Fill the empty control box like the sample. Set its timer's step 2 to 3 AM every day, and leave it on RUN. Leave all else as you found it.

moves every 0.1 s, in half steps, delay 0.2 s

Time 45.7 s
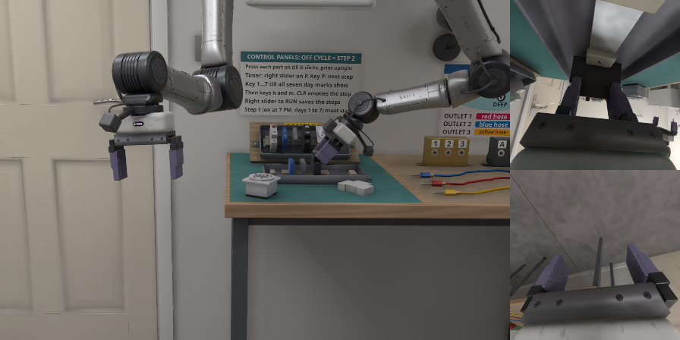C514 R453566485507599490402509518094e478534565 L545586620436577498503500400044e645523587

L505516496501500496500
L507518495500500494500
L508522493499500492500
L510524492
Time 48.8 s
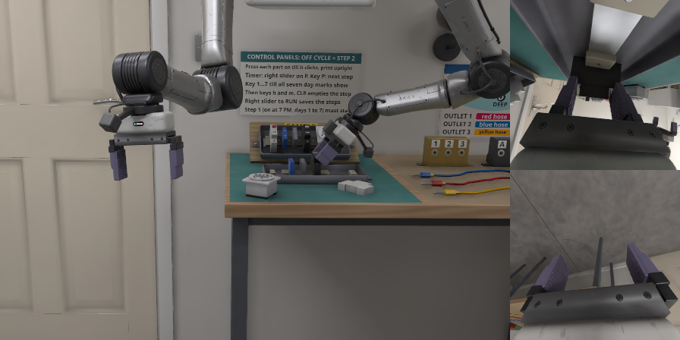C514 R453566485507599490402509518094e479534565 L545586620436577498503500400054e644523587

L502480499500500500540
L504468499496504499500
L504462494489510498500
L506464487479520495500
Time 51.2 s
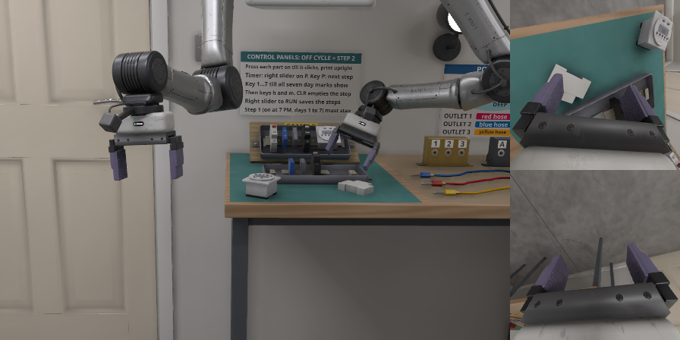C514 R453566485507599490402509518094e479534565 L560581590456582464417478551094e641523555

L509526482479528482500
L506522487485518488500
L504516494494510494500e499502504
L502510499497504497500e507500514
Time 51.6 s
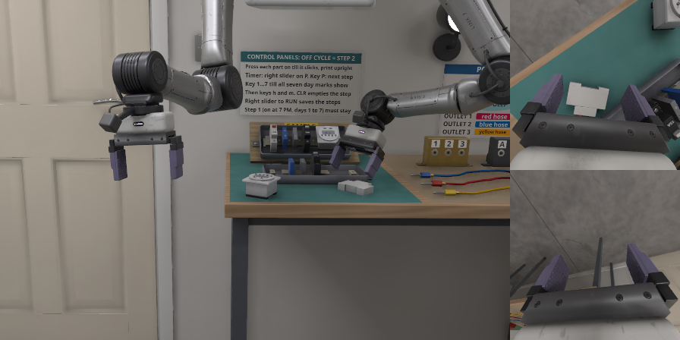C514 R453566485507599490402509518094e479534565 L562586586459582460428497569094e638524551

Le510498516
hold
L499500498
hold
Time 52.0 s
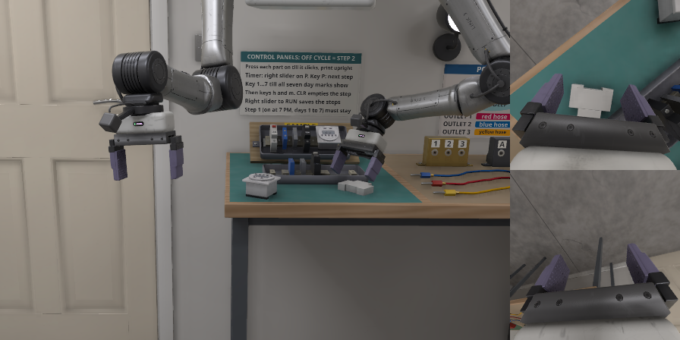C514 R453566485507599490402509518094e479534565 L562588586459582459430501571094e639523553

hold
L500506500
L500512500
L499522503503500501500
L501530502
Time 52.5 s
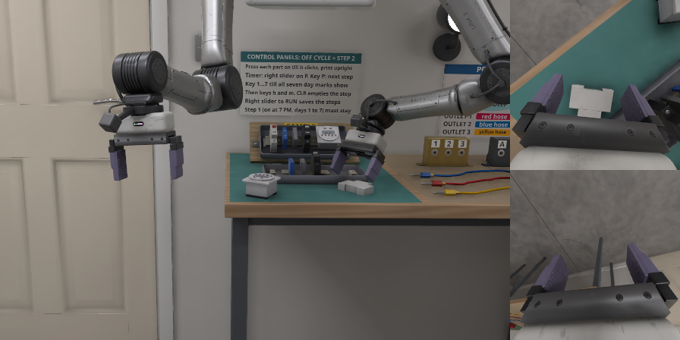C514 R453566485507599490402509518094e479534565 L562589585459582459430500571094e639524553

L500530500
L500526500
L500516500
L500508500
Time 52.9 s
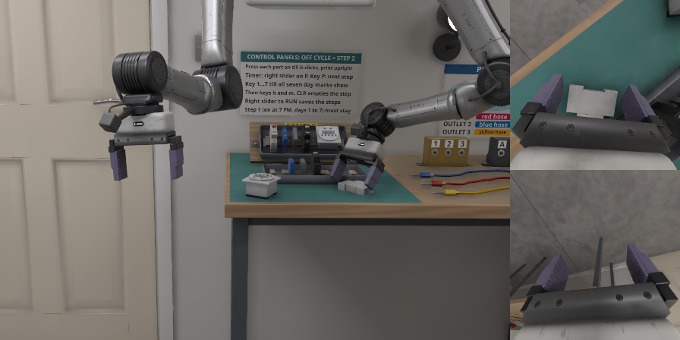C514 R453566485507599490402509518094e479534565 L562595586459582460430499571094e637525554

L500504500
hold
hold
L500500500500500500460
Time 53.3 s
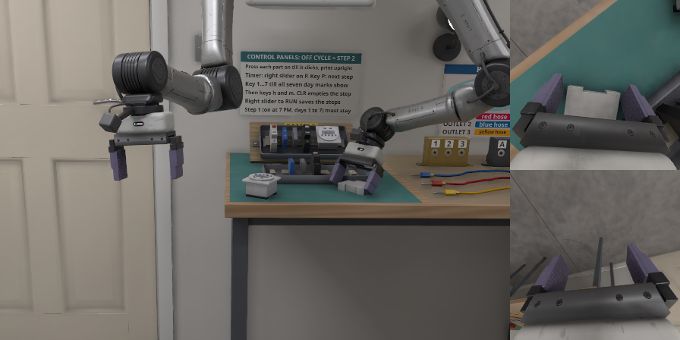C514 R453566485507599490402509518094e479534565 L562596586459582460430499571094e637525554

L500500500500500500460
L500500500500500500460
hold
L500500500500500500460
L500500500500500500460
L500500500500500500490
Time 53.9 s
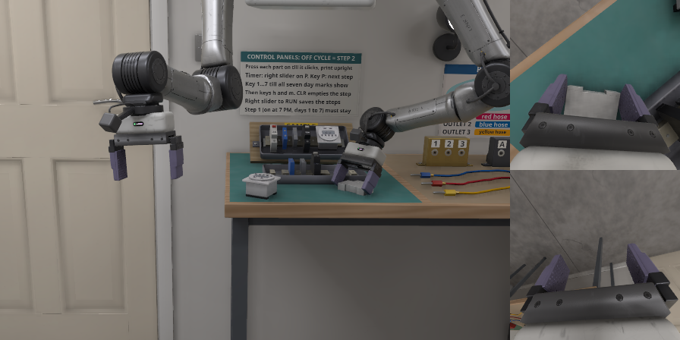C514 R453566485507599490402509518094e479534565 L562597586459582460430499571080e637525554

L500500500500500500490
L500500500500500500490
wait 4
L499494496
L495486491
L488482477
L481484462
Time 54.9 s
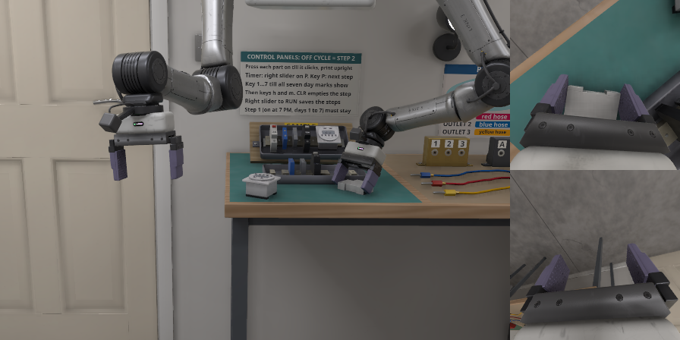C514 R453566485507599490402509518094e479534565 L562595585459582460430499571079e637525554

L479496459
L481506464
L486514479
L495514491
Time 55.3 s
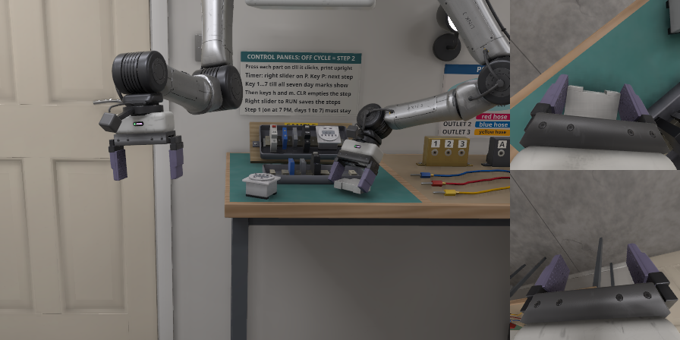C514 R453566485507599490402509518094e479534565 L558594577459582460430499571079e636524549

L500510500
L502506499500500500511
L500502500
hold
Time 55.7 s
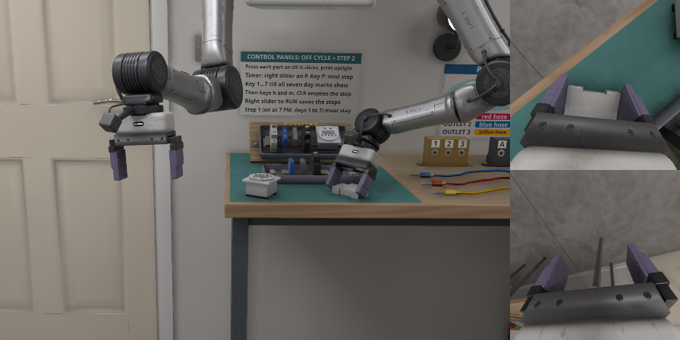C514 R453566485507599490402509518094e479534565 L557596576459582460430499571079e635525549

hold
hold
hold
hold
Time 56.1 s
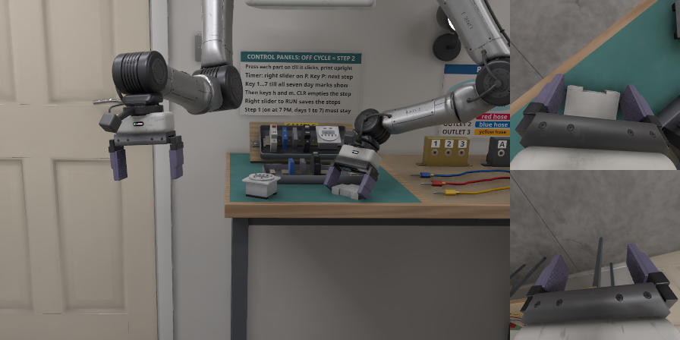C514 R453566485507599490402509518094e479534565 L557596576459582460430499571090e635525549

hold
L503494501500500500504
L503484503496500501500
L506472506492500507500
L510464509489500512500e517492507
L515462512484500516500e518492511
L515464514481500517500
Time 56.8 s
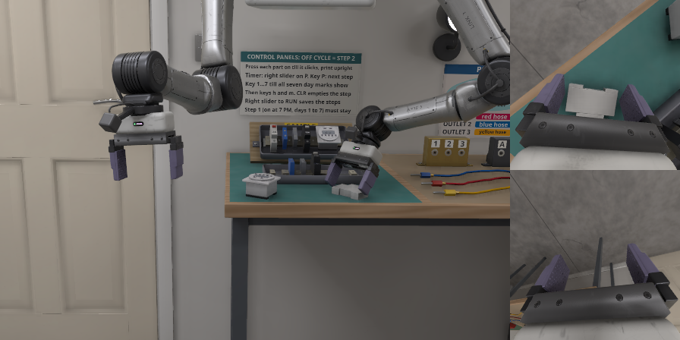C514 R453566485507599490402509518094e478534565 L558592577456579457430500571093e638523550

L514476516483500517500
L511490513488500513500
L506502506492500507500
L503508503497500503500
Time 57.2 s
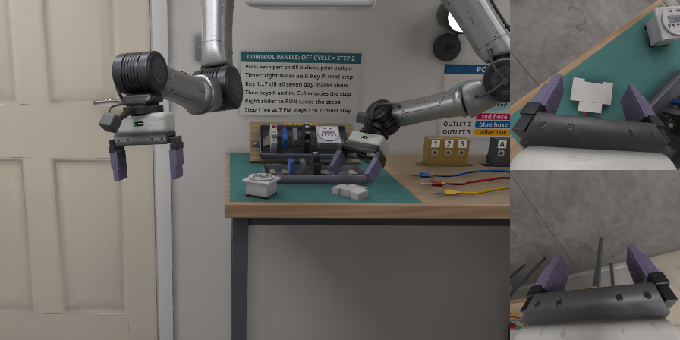C514 R453566485507599490402509518094e479534565 L561586580447567448430500571094e641522554

L500508500
L499506498
hold
L498500501
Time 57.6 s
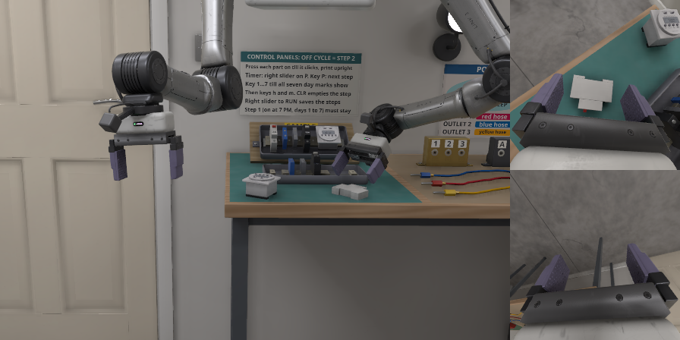C514 R453566485507599490402509518094e479534565 L562587580446565446430500571094e641523554

hold
hold
L500506500
L500512500
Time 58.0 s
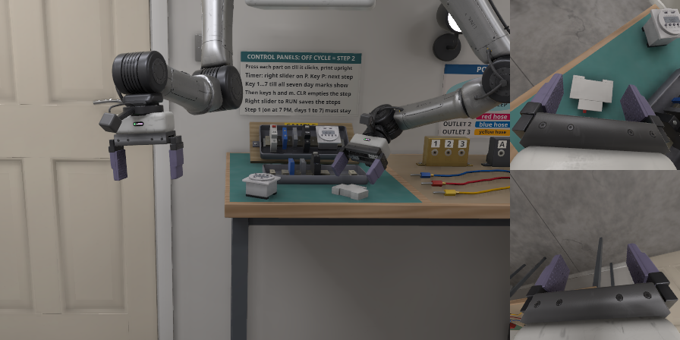C514 R453566485507599490402509518094e479534565 L562587580446565446430500571094e641523554

L500520500498500501500
L502528499
L500530500
L500526500
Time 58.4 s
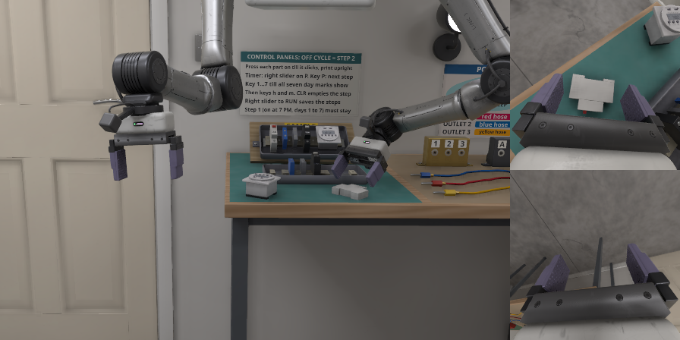C514 R453566485507599490402509518094e479534565 L562590580445564446430500571094e639524555

L500516500
L500508500
L500504500
hold
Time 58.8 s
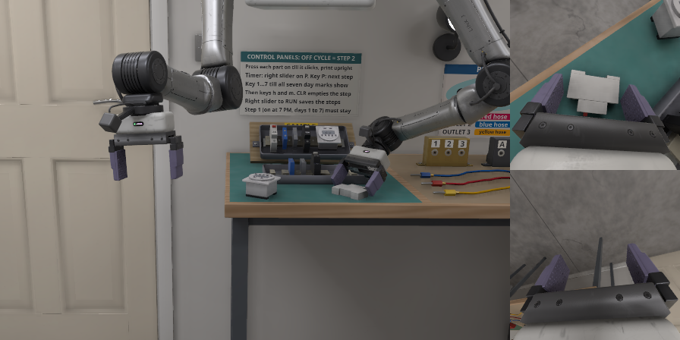C514 R453566485507599490402509518094e479534565 L562595580445564446430500571094e638525556

hold
L500500500500500500460
L500500500500500500460
L500500500500500500460
hold
L500500500500500500460
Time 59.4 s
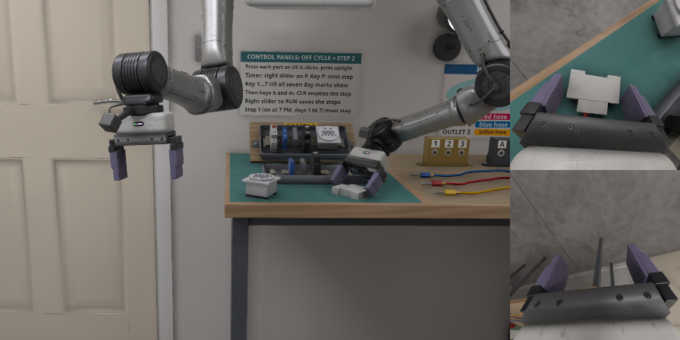C514 R453566485507599490402509518094e479534565 L562595580445564446430500571090e638525556

L500500500500500500460
L500500500500500500490
L500500500500500500490
L500500500500500500490
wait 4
L500492500
L499480503503498503500
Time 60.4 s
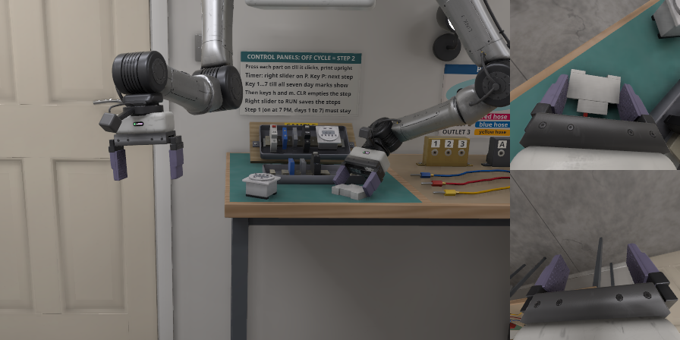C514 R453566485507599490402509518094e479534565 L562595580445564446430500571079e638525556

L492468507511492507500e507494495
L486458513517486513500e506494498
L478452521528478520500
L473450526536472525500
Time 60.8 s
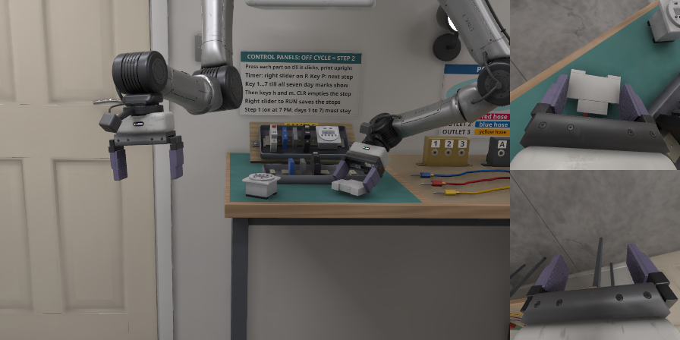C514 R453566485507599490402509518094e479534565 L560590581445565447427494568079e639524556

L466454531542468530500
L464460531544468529500
L464466531546466528500
L462470532548464528500
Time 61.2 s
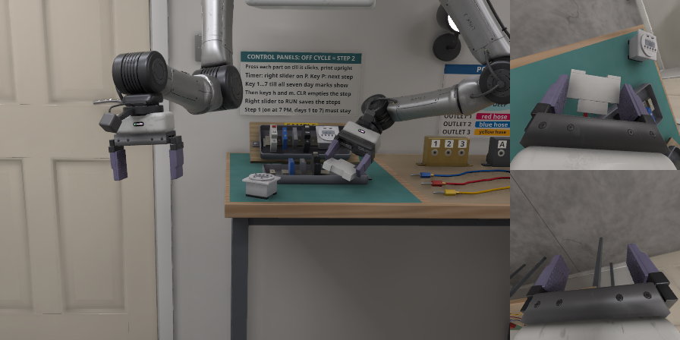C514 R453566485507599490402509518094e479533565 L554580587443568454419462545079e641524560

L462472532547464526500e489512523
L464476531546464524500
L464480531548464522500
L465482533547464520500
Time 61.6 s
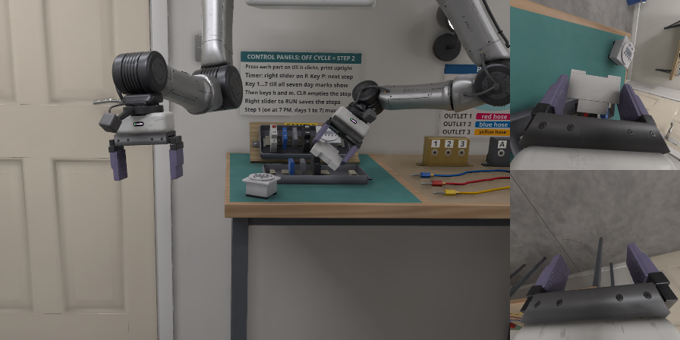C514 R453566485507599490402509518094e478534565 L546574594440572464422437505079e639526565

L465486533547462520500
L464490531549462519500
L464494531550462516500e483510531
L464496531550462515500e482510534
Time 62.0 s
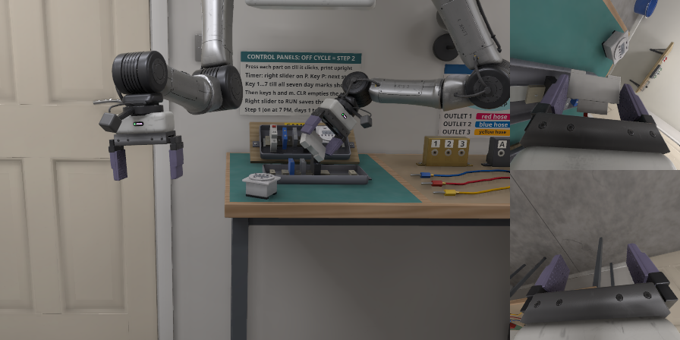C514 R453566485507599490402509518094e478534565 L539570601438574473437433460079e637528573

L465498533549462513500e482510538
L467502533548462511500e482508540
L466506531550460510500e483506542
L464510531549460508500e481506543
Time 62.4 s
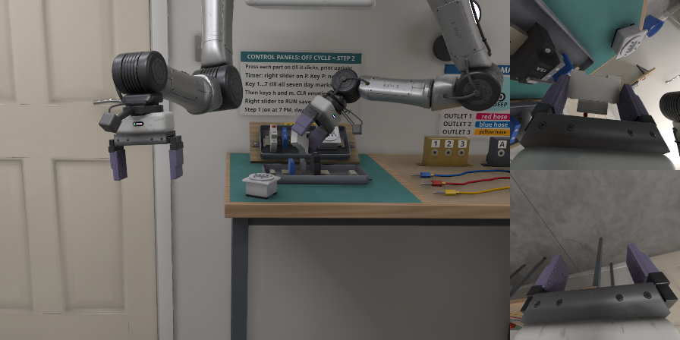C514 R453566485507599490402509518094e479534565 L531570609437576483461451422079e633531581

L467518533549462506500
L470524529544466506500
L476532523535472503500
L483540517526478502500
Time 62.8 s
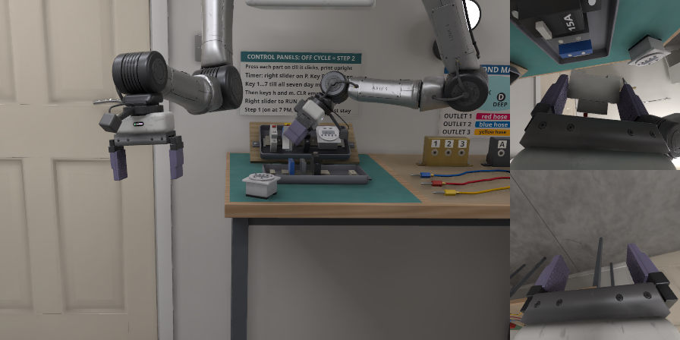C514 R453566485507599490402509518094e478534565 L523573616436577493489483402079e629532590

L491544510515488501500
L497544503507496502500
L500536500
L500524500500500500500
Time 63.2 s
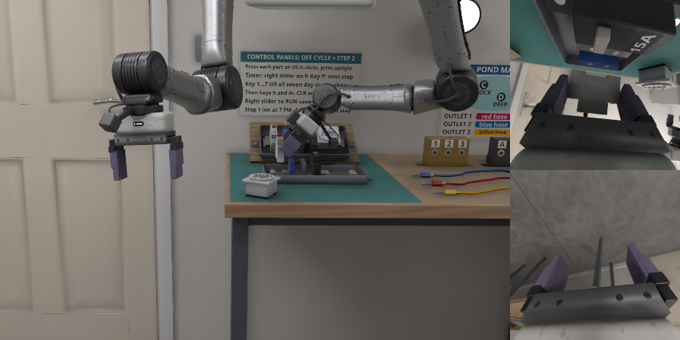C514 R453566485507599490402509518094e479534565 L520582619436577497503499400079e626532594

L500512500
L500506500
hold
hold
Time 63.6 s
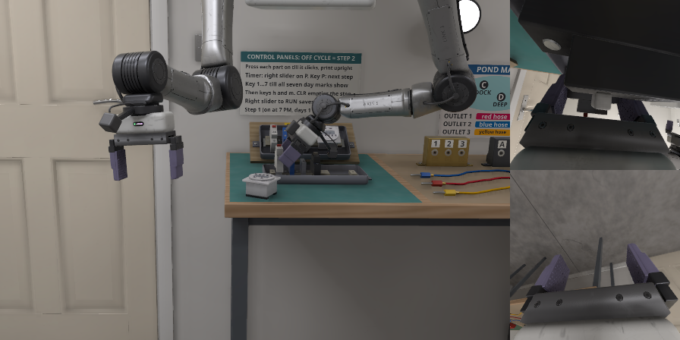C514 R453566485507599490402509518094e479534565 L520587619436577498503500400079e625532594

hold
L500502500
L501506502e495502493
L500510500
L500514500502500499500
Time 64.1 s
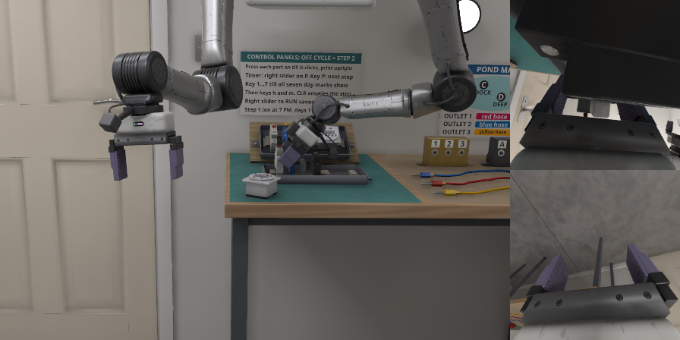C514 R453566485507599490402509518094e479534565 L520587619436577498503500400079e625533593

L500516500
L500514500
L502514499
L502514499
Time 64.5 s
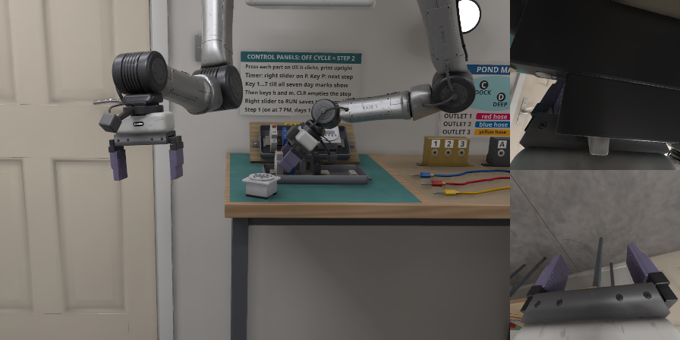C514 R453566485507599490402509518094e479533565 L520591619436577498503500400079e624533593

L504512499499500498500
L507516495500500494500
L509520495
L513524494499500492500
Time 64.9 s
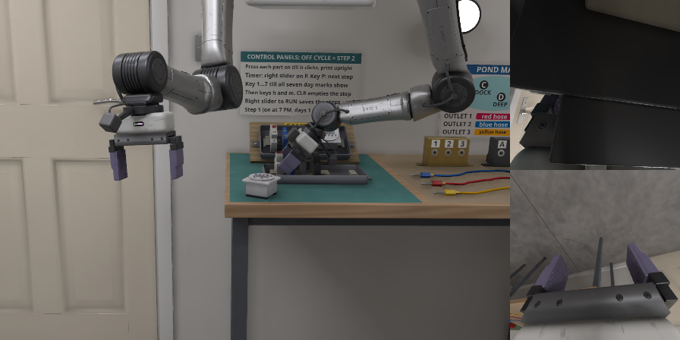C514 R453566485507599490402509518094e479533565 L520591619436576498503500400079e624533593

L513524494
L514526493501500491500
hold
L514524493
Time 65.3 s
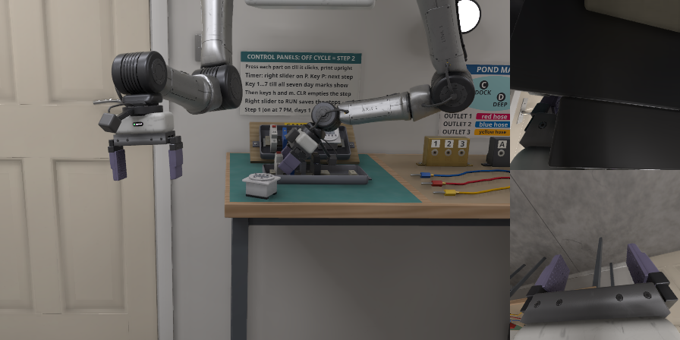C514 R453566486507599490402509518094e478533565 L520591619436576498503500400079e624533593

L513520494
L511516494500498494500
L508508497501498496500
L504502499499500496500
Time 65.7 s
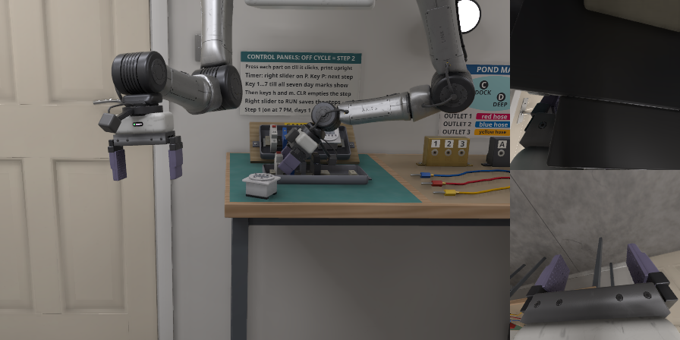C514 R453566485507599490402509518094e478534565 L520592619436577498503500400079e624533593

L502498499499500498500
L502494499
hold
hold
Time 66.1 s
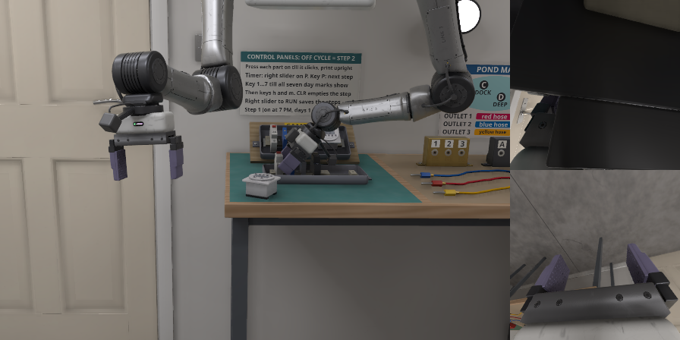C514 R453566485507599490402509518094e479534565 L520592619436577498503500400079e624533593

L502500499
hold
hold
hold
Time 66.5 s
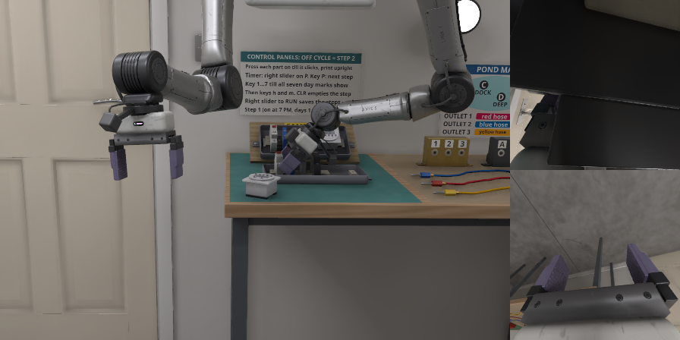C514 R453566485507599490402509518094e479533565 L520592619436577498503500400079e623533593

L500500500
hold
hold
hold
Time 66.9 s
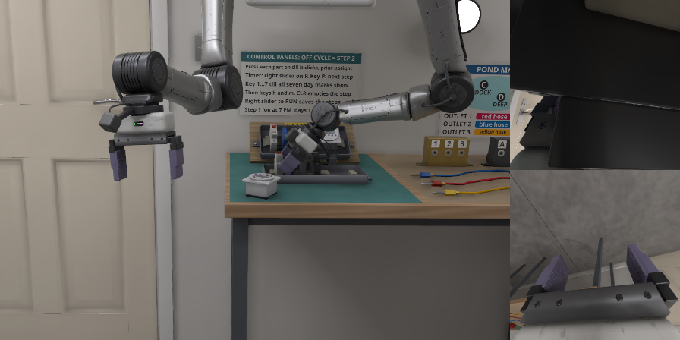C514 R453566485507599490402509518094e479533565 L520592619436577498503500400079e623533593

L500500500500500500510
hold
hold
hold
hold
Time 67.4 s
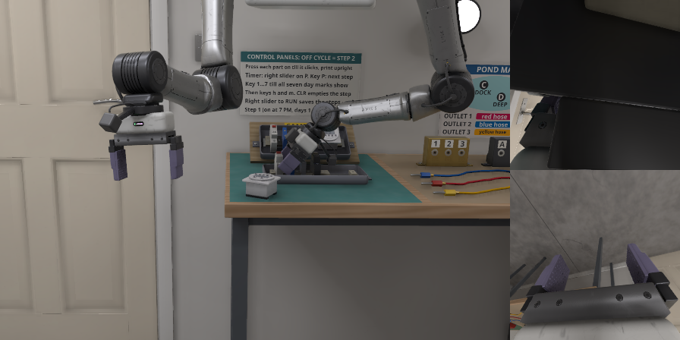C514 R453566485507599490402509518094e479533565 L520592619436577498503500400083e623533593

hold
L500498500
L502486499
L502474499
L500460500497500499500
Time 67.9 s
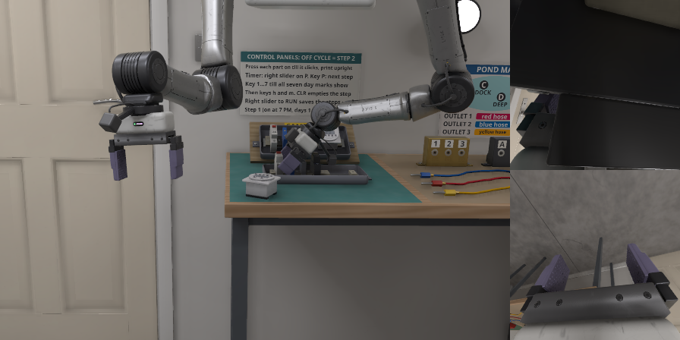C514 R453566485507599490402509518094e479533565 L520591619436577498503500400089e623533593

L497450497493504498500
L496442489484510497500
L492440477473518497500
L488444470462526494500e484510474
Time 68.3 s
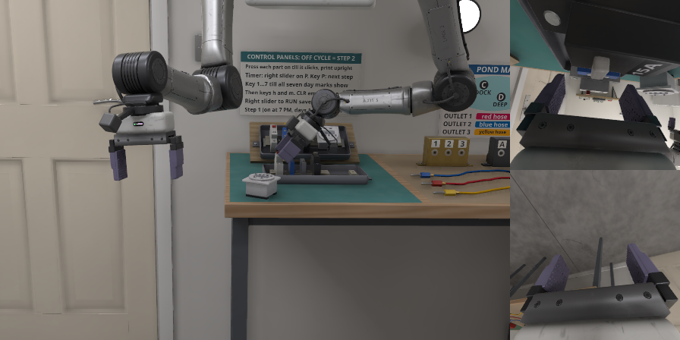C514 R453566485507599490402509518094e479533565 L520580617437578496500494400089e625532593

L485454463454530490500e474516469
L484462459449534488500e468516469
L484468459448536484500e465516468
L486476458449536482500e463516466
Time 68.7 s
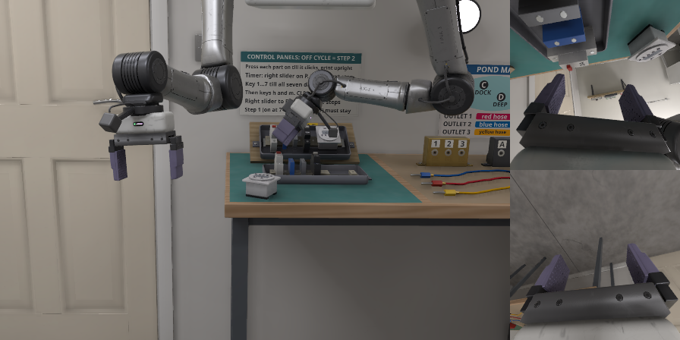C514 R453566485507599490402509518094e479533565 L517569610440578484476463410089e621535587

L485480457449536482500e462516464
L486484458450536479500e460514463
L486490458452536477500e457510462
L484494459453534474500e457508462
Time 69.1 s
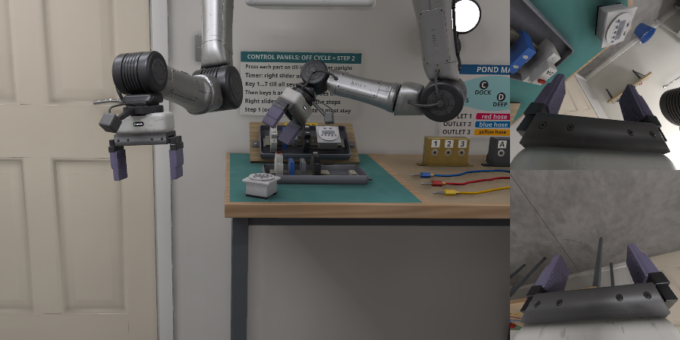C514 R453566485507599490402509518094e479534565 L514565601445577470448439440089e612538580

L486498458452534472500e456508460
L486502458453534470500
L486506458455534467500
L486512460457534466500
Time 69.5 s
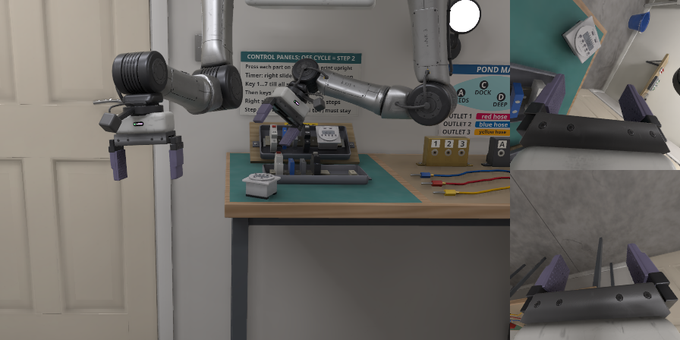C514 R453566485507599490402509518094e479534565 L510564592451575456424438479089e603540571

L486516458458534464500
L486522458459532461500
L486526458459530461500
L487534462463528460500
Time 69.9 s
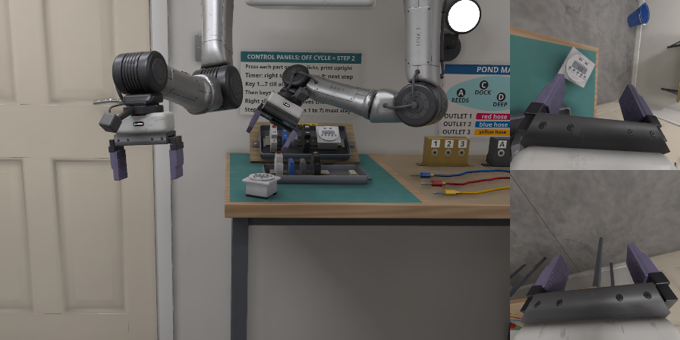C514 R453566485507599490402509518094e479534565 L507567583458571443410460518089e594540562

L488538466468526462500e459492468
L490540472475522471500e465494474
L495538479482514479500
L499532490489508487500
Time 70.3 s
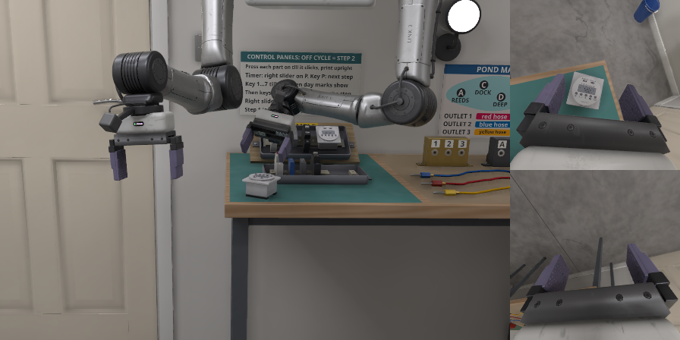C514 R453566485507599490402509518094e479533565 L504575575464566434410492542089e585539556

L499520496
L499510498
L498504501500500500500
hold
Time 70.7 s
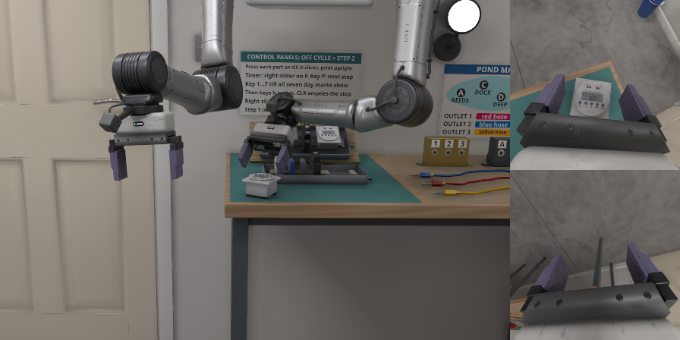C514 R453566485507599490402509518094e479534565 L504580574465564432411500545089e584539555

hold
hold
L500508500
L500516500
L502524499
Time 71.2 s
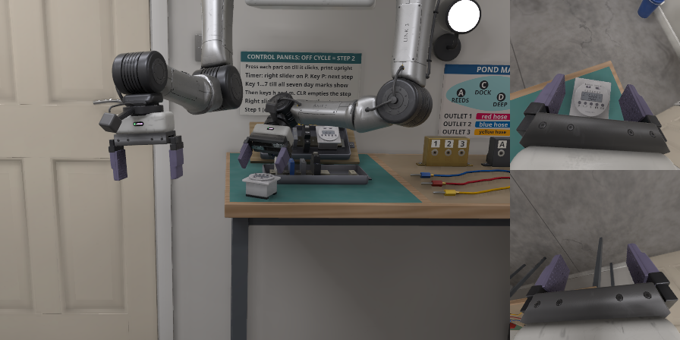C514 R453566485507599490402509518094e479534565 L504581574465564432411500545089e584539556

L503532501
L501534502
L501528502
L500520500502500499500
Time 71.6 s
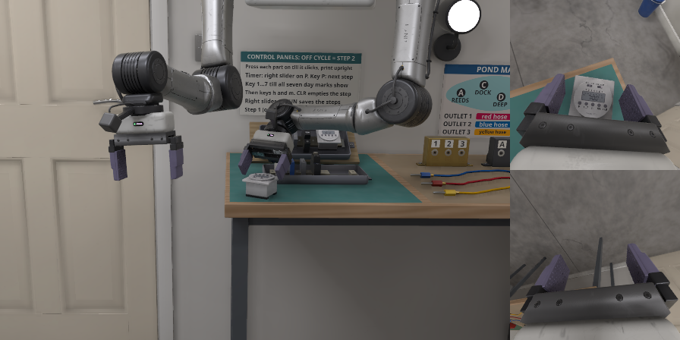C514 R453566485507599490402509518094e479534565 L504586574465564432411500545089e584539557

L500512500
hold
hold
L502500499500500500460
